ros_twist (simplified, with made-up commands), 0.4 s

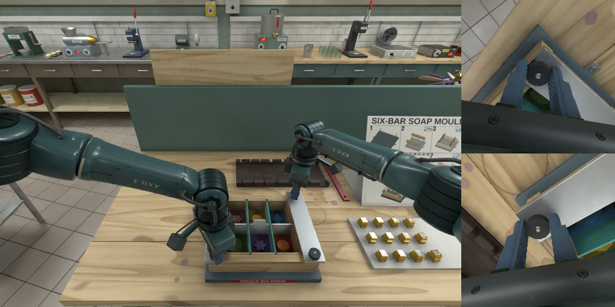R 604 -200 95, 0 0 -100, -93 37 0, 26. L 407 36 93, 0 0 -100, 87 50 0, 26. Base. Head 0 36. Camera 117 -1 594, 81 0 -59, 0 -100 0

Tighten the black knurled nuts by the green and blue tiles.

right_twist: {linear: {x: 0.000, y: -0.002, z: 0.000}, angular: {x: 0.00, y: 0.00, z: -0.02}}
right_gripper: {position: 0.036}
left_twist: {linear: {x: -0.001, y: 0.001, z: 0.000}, angular: {x: 0.00, y: 0.00, z: -0.01}}
left_gripper: {position: 0.041}
cmd_vel: {linear: {x: 0.000, y: 0.000}, angular: {z: 0.000}}
head: {pan: 0.00, tilt: 0.00}
